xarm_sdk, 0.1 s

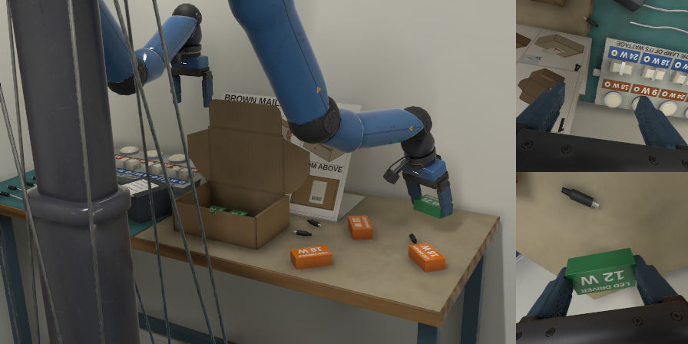R 600 -390 71, 32 -13 -94, 38 92 0, 78. L 597 287 256, 0 0 -100, 0 100 0, 94. Base. Camera -847 -801 670, 81 49 -33, 51 -86 -3
right.set_servo_cartesian([600.4, -389.8, 71.0, 179.9, 20.3, 157.4])
right.set_gripper_position(705)
left.set_servo_cartesian([597.3, 287.4, 256.4, 180.0, -0.1, -180.0])
left.set_gripper_position(850)
base.move(0.0, 0.0, 0.0)

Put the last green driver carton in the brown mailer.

right.set_servo_cartesian([569.7, -365.6, 102.2, 179.8, 20.3, 153.9])
right.set_gripper_position(661)
left.set_servo_cartesian([597.0, 287.7, 256.6, 180.0, 0.0, -180.0])
base.move(-0.1, 0.0, 0.0)
